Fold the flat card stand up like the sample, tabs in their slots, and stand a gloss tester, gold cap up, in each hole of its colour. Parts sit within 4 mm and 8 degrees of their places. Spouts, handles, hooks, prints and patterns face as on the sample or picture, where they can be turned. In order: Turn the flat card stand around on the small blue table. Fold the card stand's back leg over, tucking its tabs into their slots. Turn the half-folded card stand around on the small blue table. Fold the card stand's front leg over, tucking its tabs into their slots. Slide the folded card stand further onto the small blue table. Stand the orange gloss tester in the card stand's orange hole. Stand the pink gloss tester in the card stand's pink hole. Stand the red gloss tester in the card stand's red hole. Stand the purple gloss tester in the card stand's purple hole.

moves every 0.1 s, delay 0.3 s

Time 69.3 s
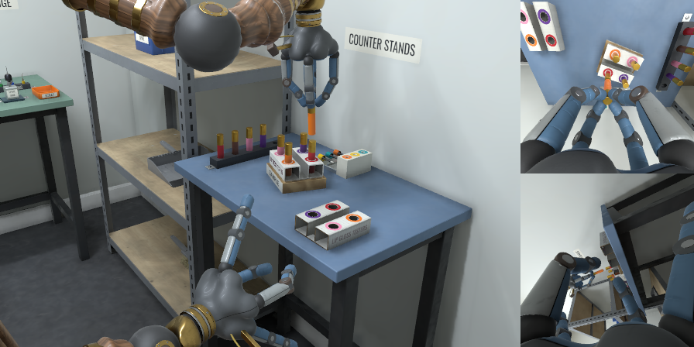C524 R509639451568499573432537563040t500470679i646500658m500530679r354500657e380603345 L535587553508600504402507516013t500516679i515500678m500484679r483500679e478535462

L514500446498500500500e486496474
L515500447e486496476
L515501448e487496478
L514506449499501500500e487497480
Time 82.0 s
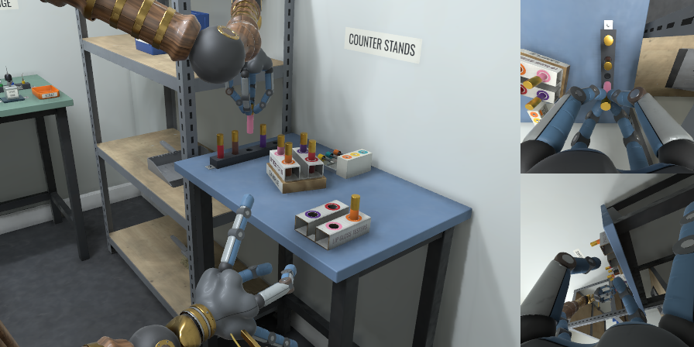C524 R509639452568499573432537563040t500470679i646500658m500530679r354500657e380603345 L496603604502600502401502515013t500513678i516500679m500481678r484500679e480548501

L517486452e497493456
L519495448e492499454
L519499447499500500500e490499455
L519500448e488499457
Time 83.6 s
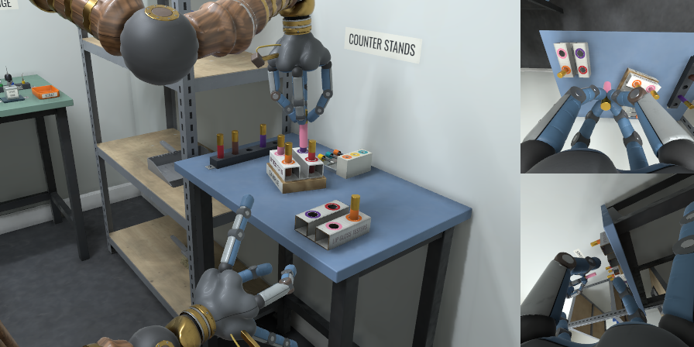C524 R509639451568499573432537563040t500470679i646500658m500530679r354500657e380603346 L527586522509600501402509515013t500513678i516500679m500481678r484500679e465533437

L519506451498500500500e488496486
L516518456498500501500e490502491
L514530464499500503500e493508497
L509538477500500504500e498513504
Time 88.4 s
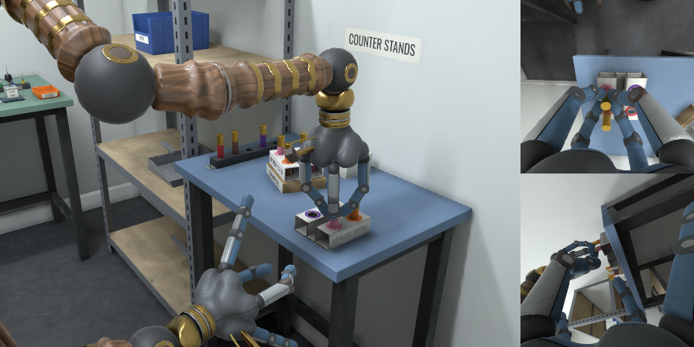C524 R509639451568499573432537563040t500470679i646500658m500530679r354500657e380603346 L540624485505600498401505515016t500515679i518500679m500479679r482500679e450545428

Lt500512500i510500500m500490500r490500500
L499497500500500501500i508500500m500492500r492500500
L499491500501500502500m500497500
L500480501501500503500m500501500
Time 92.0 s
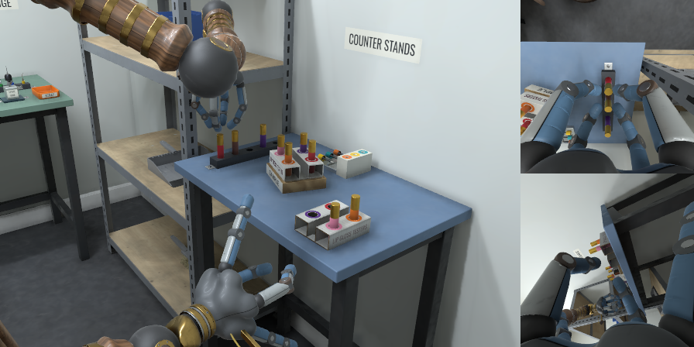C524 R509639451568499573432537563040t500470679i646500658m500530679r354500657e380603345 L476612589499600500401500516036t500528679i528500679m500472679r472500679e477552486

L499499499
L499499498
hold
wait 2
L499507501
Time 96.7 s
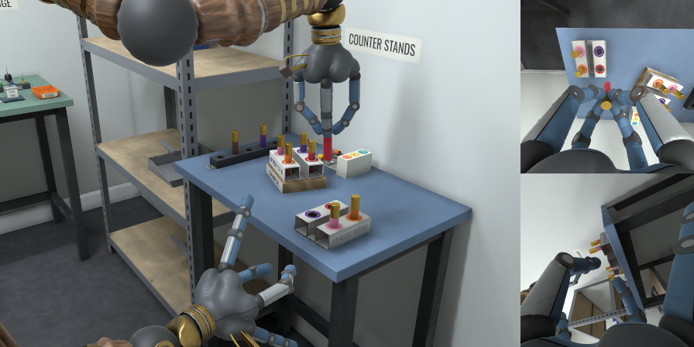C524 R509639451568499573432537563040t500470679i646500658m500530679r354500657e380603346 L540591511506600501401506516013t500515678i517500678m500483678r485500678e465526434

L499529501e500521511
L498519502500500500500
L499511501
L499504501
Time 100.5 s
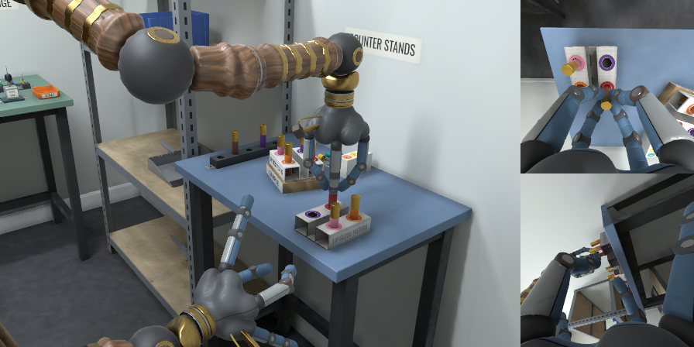C524 R509639451568499573432537563040t500470679i646500658m500530679r354500657e380603345 L543621506500600500401500516013t500515678i517500678m500483678r485500679e463541439

L499504501t500501500i501500500m500499500r499500500
L499501501t500501500i501500500m500499500r499500500
Lt500502500i501500500m500499500r499500500
Lt500502500i502500500m500498500r498500500
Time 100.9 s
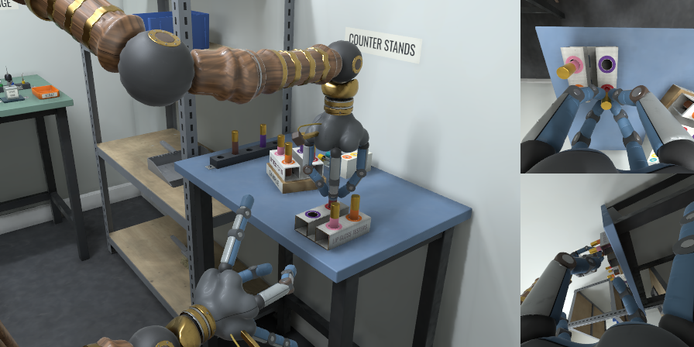C524 R509639451568499573432537563040t500470679i646500658m500530679r354500657e380603345 L543624506500600500401500516015t500516679i518500678m500482678r484500679e462542440

Lt500506500i506500500m500495500r493500500
Lt500509500i509500500m500491500r490500500
L499498500i506500500m500493500r492500500
L499491501
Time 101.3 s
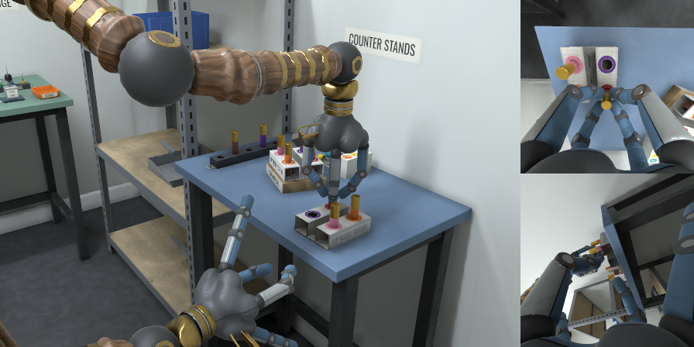C524 R509639451568499573432537563040t500470679i646500658m500530679r354500657e380603345 L543624506500600500401500516020t500519679i520500679m500480679r482500679e462542440

L499481501
L499467501
L497458505500501500500e509480498
L493460519
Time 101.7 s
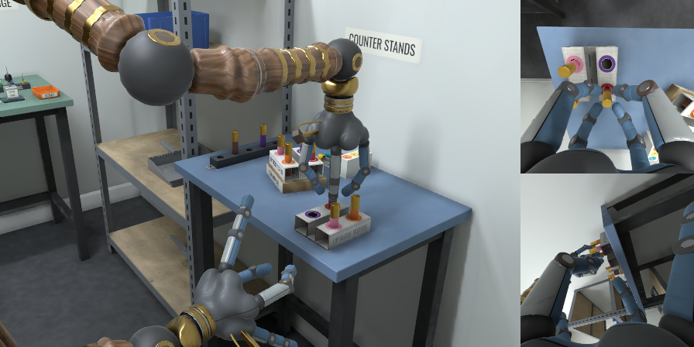C524 R509639451568499573432537563040t500470679i646500658m500530679r354500657e380603345 L543621506501600500401500516035t500527679i527500678m500472679r473500679e462542440

L489471535500500499500
L485486547
L482496554e517502527
L481500556e518502530
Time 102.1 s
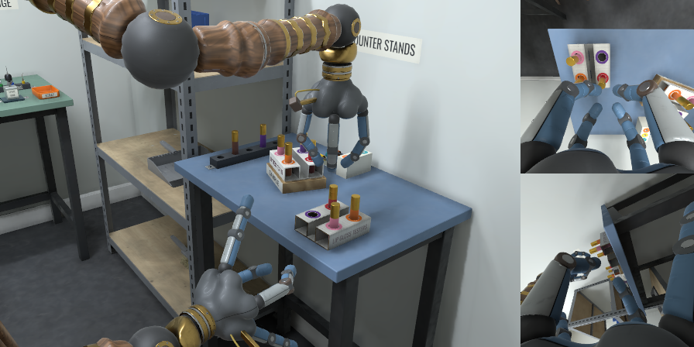C524 R509639451568499573432537563040t500470679i646500658m500530679r354500657e380603345 L541605511501600500401501516036t500527679i527500678m500472679r473500679e465535438

L482500556e517503532
L482500555e516505534
L482499555e516504536
L482499555e514505537
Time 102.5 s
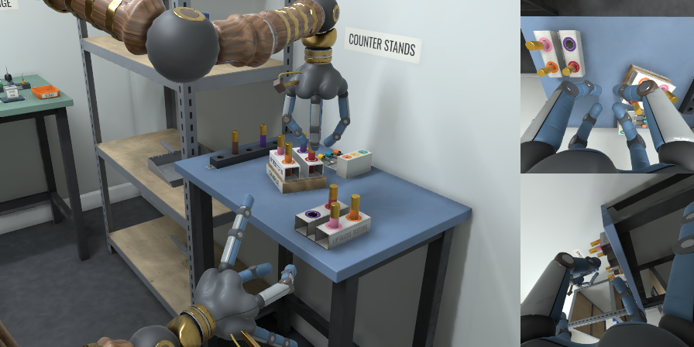C524 R509639451568499573432537563040t500470679i646500658m500530679r354500657e380603345 L534603534502600500401502516036t500527679i527500678m500472679r473500679e471535448

L482499555e513503539
L482500555e512502540
L481500554e511502542
L481500554e509502543
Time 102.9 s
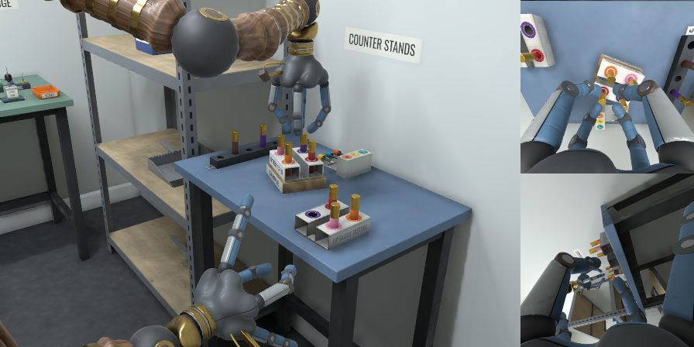C524 R509639451568499573432537563040t500470679i646500658m500530679r354500657e380603345 L527603559502600500401502516036t500527679i527500678m500472679r473500679e478537463

L481500554501500500500e508501544
L481500554e506501545
L481502551e503501544
L480508545e500503541
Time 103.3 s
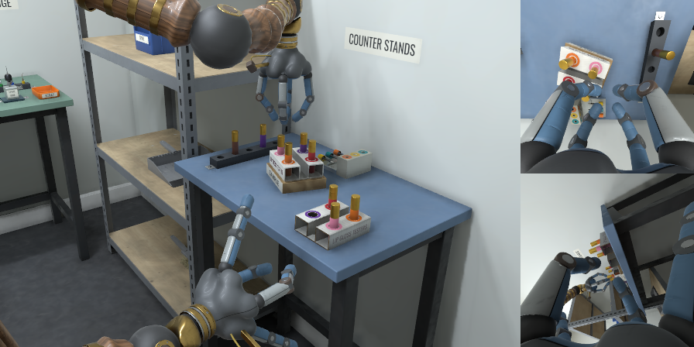C524 R509639451568499573432537563040t500470679i646500658m500530679r354500657e380603346 L519604583501600500401501516036t500527679i527500678m500472679r473500679e483537482

L480514537500500501500e497506534
L482515527e496508526
L486513519e496508517
L491509511e497506509
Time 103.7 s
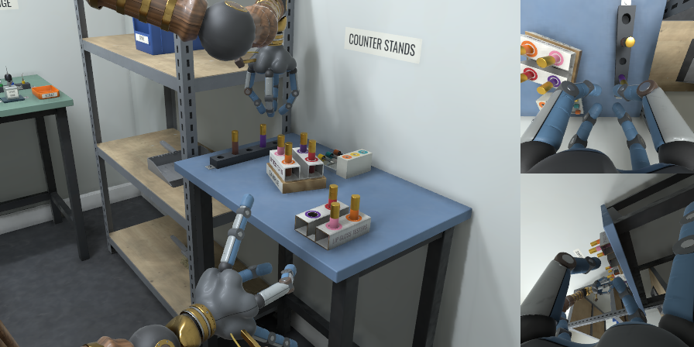C524 R509639452568499573432537563040t500470679i646500658m500530679r354500657e380603346 L511607604501600499401501517036t500527679i527500678m500472679r473500679e485537502

L495504505
L497501502
hold
hold
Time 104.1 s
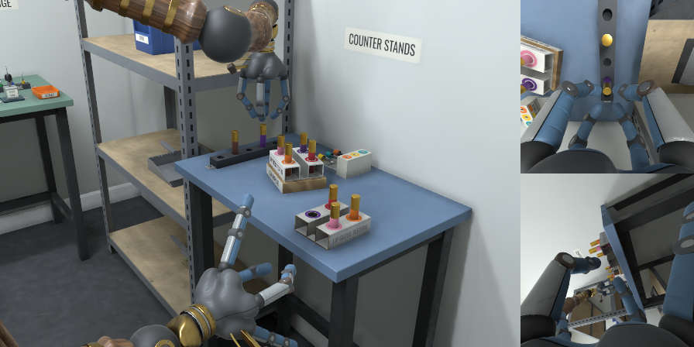C524 R509639452568499573432537563040t500470679i646500658m500530679r354500657e380603345 L506612612500600499401500517036t500527679i527500678m500472679r473500679e484540511

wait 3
L499498498
L499498497
hold
hold
L499505498
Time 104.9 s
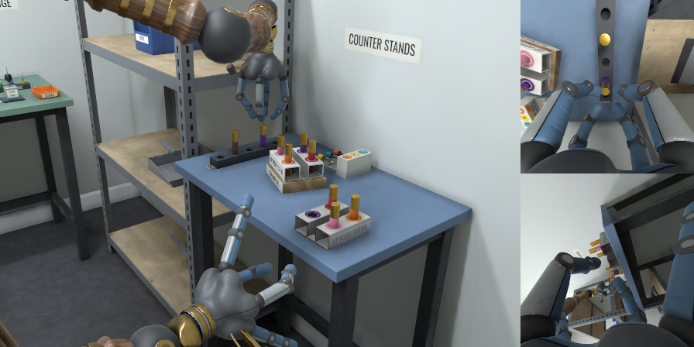C524 R509639452568499573432537563040t500470679i646500658m500530679r354500657e380603346 L506612613500600500401500517036t500527679i527500678m500472679r473500679e483541511

L499513497500499500500t500497500i498500500m500502500r503500500
L500519497t500495500i496500500m500505500r505500500
L500520497t500495500i496500500r505500500
L499516498t500495500i496500500m500505500r506500500e497506500
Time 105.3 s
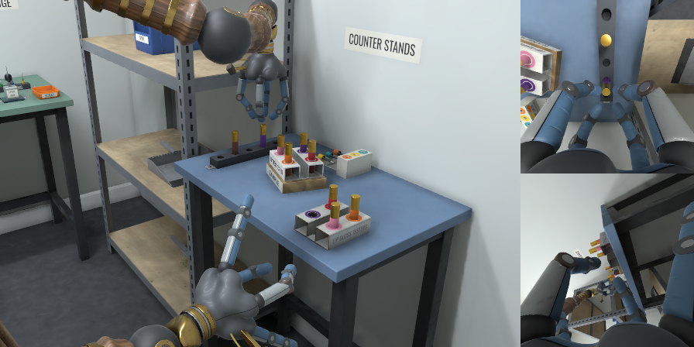C524 R509639452568499573432537563040t500470679i646500658m500530679r354500657e380603346 L506613612500600500401500517036t500527679i527500678m500472679r473500679e483541510

L499510499t500495500i496500500m500505500r506500500e499502500
L499503499t500495500i495500500m500505500r506500499
Lt500495500i495500500m500505500r506500499
Lt500495500i495500500m500505500r506500500
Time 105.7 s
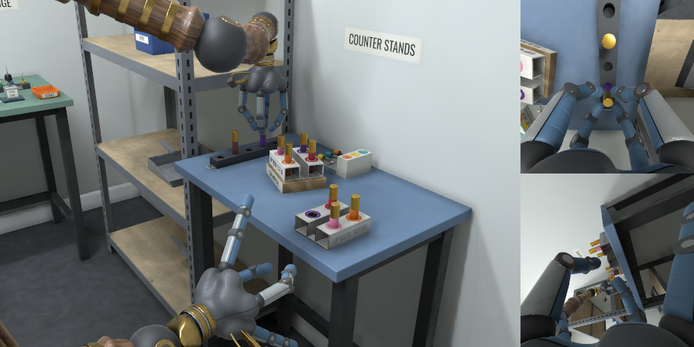C524 R509639452568499573432537563040t500470679i646500658m500530679r354500657e380603346 L506622611500600500401500516025t500522679i523500679m500477679r478500679e482545510

Lt500499500i499500500m500502500r501500500
Lt500494496i491500495m500510494r509500494
Lt500489493i483500490m500518489r517500489
Lt500485491i478500487m500522486r522500486
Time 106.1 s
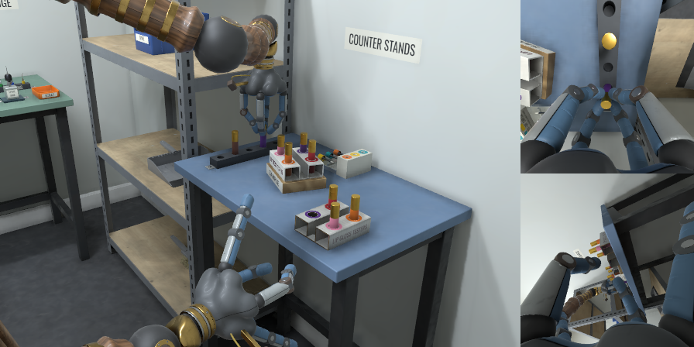C524 R509639452568499573432537563040t500470679i646500658m500530679r354500657e380603345 L506623611500600500401500516016t500516680i519500679m500481680r483500680e482545510

Li479500487r521500487
L499497499
L499489499
L499480499i480500488
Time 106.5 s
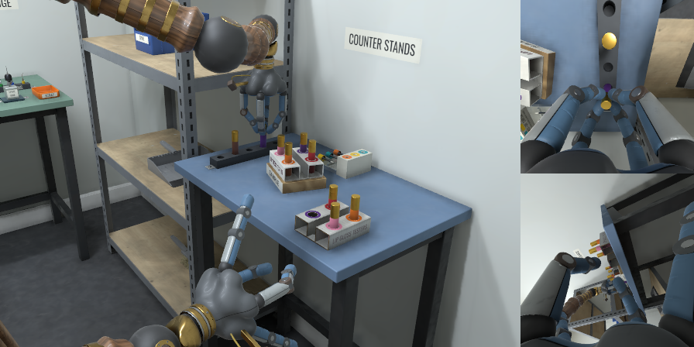C524 R509639452568499573432537563040t500470679i646500658m500530679r354500657e380603345 L506623611500600500401500516013t500515678i517500678m500483678r485500678e481545510

L499469499
L499461499e507483497
L499452498502500498500e509479493
L499446495503500496500e509479488
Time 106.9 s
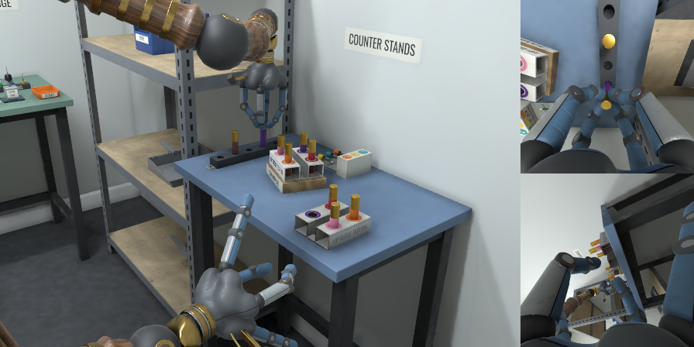C524 R509639452568499573432537563040t500470679i646500658m500530679r354500657e380603345 L506617611500600500401500516013t500515678i517500678m500483678r485500678e482544510

L502448485503500496500e508481479
L505456473503500496500e506484470
L508472459e502491461
L510487449e497499455
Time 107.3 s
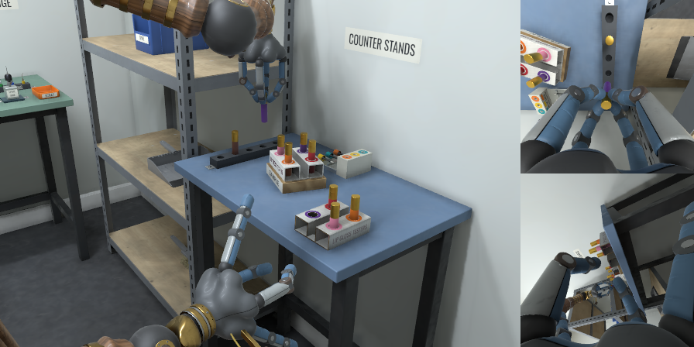C524 R509639452568499573432537563040t500470679i646500658m500530679r354500657e380603346 L506596610504600503401504516013t500515678i517500678m500483678r485500678e486536506

L512496445499500500500e494502453
L512499445e491502453
L512499445e489502455
L511499445498501500500e488500456
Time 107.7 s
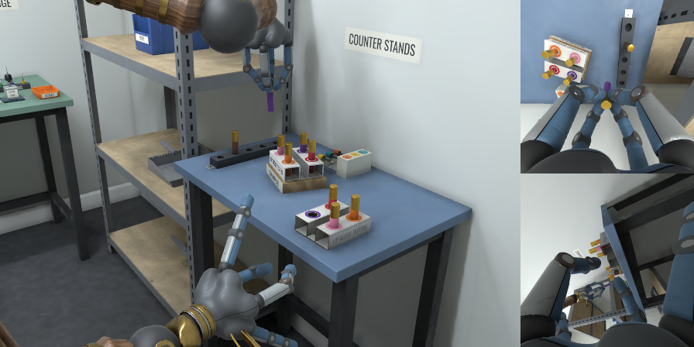C524 R509639451568499573432537563040t500470679i646500658m500530679r354500657e380603346 L510586591508600505401507516013t500515678i517500678m500483678r485500678e486532489

L511500445e487498458
L511500445498500500500
L512499446
L511499446e482498463
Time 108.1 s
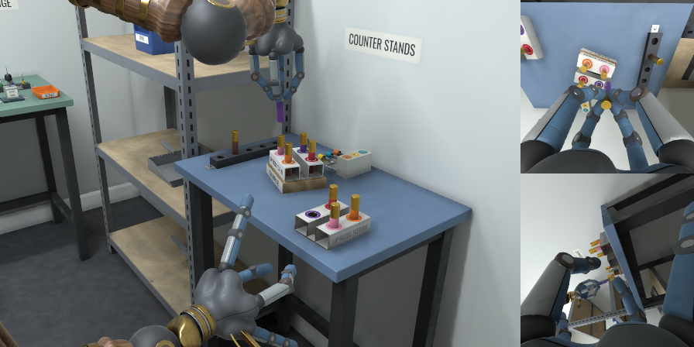C524 R509639451568499573432537563040t500470679i646500658m500530679r354500657e380603346 L516586567508600504402508516013t500515678i517500678m500483678r485500678e482532468

L512500446498500500500e481495463
L512500446e481495466
L511499447e480496468
L511500447498501500500e479496469
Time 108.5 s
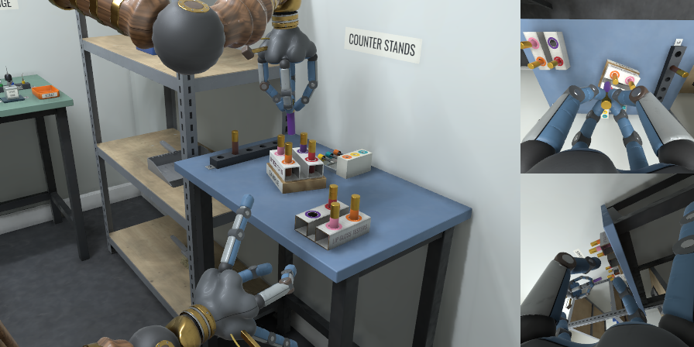C524 R509639451568499573432537563040t500470679i646500658m500530679r354500657e380603346 L521586543508600503402508516013t500515678i517500678m500483678r485500678e473532450

L512502447e479498473
L511506448e479500476
L510518453499500502500e481503481
L509530461499500503500e486508489
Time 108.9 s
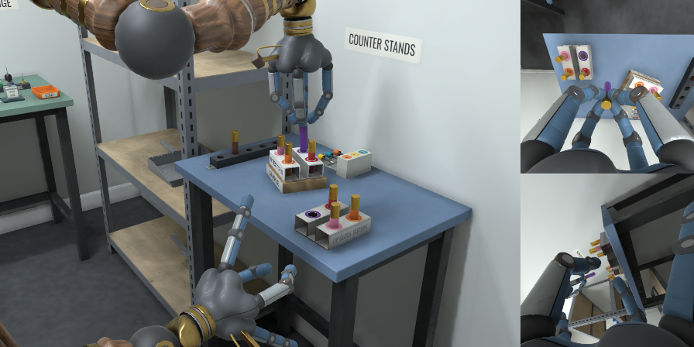C524 R509639451568499573432537563040t500470679i646500658m500530679r354500657e380603346 L527587519509600501402508516013t500515678i517500678m500483678r485500678e464530434

L506538475499500504500e492513498
L503539487499500505500e498515505
L501534496e501514508
L499528501499500501500e500512507
